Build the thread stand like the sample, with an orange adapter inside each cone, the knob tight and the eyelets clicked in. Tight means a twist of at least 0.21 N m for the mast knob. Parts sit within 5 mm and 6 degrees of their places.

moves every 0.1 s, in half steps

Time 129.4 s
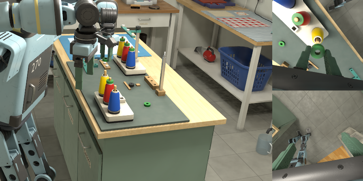C526 R467632536501600499482499402110e392589527 L477679704500600500419500559033e457631778

hold
L501518501
L500536503
L500552503
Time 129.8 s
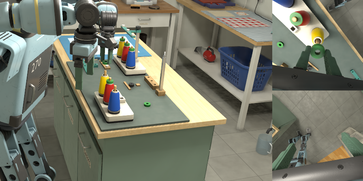C526 R467633536501600499482499402110e392589527 L477683704499600500419500559033e457633778

L501556501500498500500
L500544500500486500500
L500530500500472500500
L499526501501466499500
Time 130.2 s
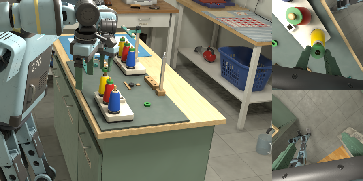C526 R467633536501600499482499402110e392589527 L477692704499600500414499550033e457637779

L499530501501468499500
L500528500500480500500e500504500
L500522500
hold
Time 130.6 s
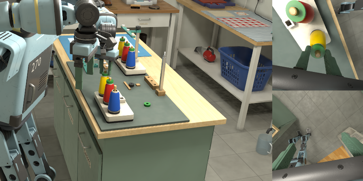C526 R467632536501600499482499402110e392589527 L477698704500600500407500536033e457638778

L500504500
hold
L500502500
L500502500499500499516
hold
L500502500500500500500
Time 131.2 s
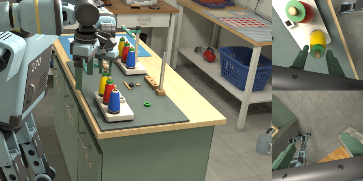C526 R467633536501600499482499402110e392589527 L477698704500600500407500536049e457638779

hold
hold
hold
L500482500
L503464500
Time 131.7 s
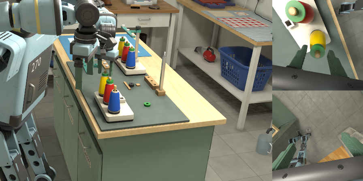C526 R467633536501600499482499402110e392589527 L477697704500600500407500536049e457638779

L516450498
L534452497
L558476495
L579508494500500500503
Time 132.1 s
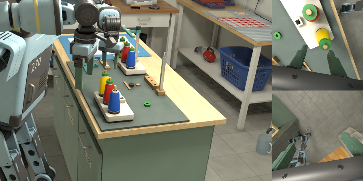C526 R467633536501600499482499402110e392589527 L484688704500600500407500536049e459635777

L588534494e534506469
L586548492
L583556492
L582560494
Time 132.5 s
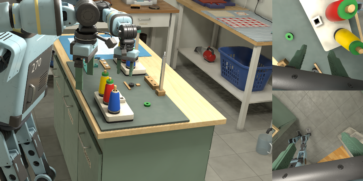C526 R467633536501600499482499402110e392589527 L503697702500600500407500536052e466638769

L578564495
L579566494
L576566494
L574568494
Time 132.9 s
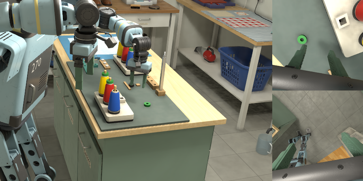C526 R467633536501600499482499402110e392589527 L518709700499600500407500536052e473644760

L564568495
L552562495e521524456
L534548497
L517532500
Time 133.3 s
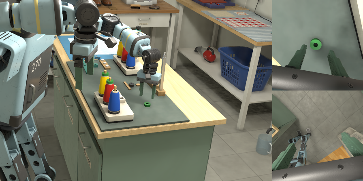C526 R467632536501600499482499402110e392589527 L531724699500600499407500536052e477649751

L504518501
hold
hold
hold
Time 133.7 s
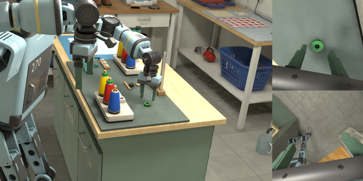C526 R467633536501600499482499402110e392589527 L532726699500600499407500536052e478651750

L501520499
L501538499
L500542500
L501530501500500500460
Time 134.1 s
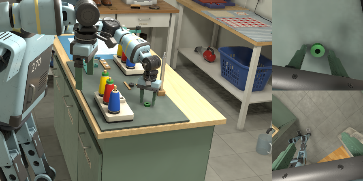C526 R467633536501600499482499402110e392589527 L532733699500600499407500536052e478654749

L500518500500500500460
L500508500500500500460
L500502500500500500467
hold
hold
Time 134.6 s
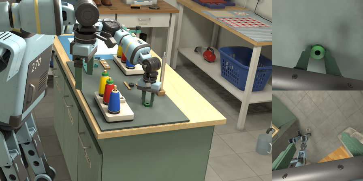C526 R467633536501600499482499402110e392589527 L532734699500600500407500536032e478655748

hold
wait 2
L496486496
L490468490
L477442478500496500500
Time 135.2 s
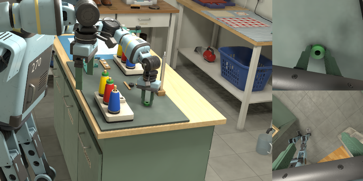C526 R467633536501600499482499402110e392589527 L531731698500600500407500536032e478653749

L460428463500494500500
L452424455500494500500
L450426454500492500500
L450428451500488503500
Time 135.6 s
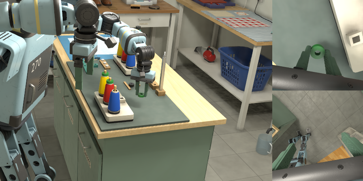C526 R467633536501600499482499402110e392589527 L521715689501600500405501531032e477646752

L449428449500486503500
L449430449500488500500e507462487
L447430451500488500500
L446430449499486501500
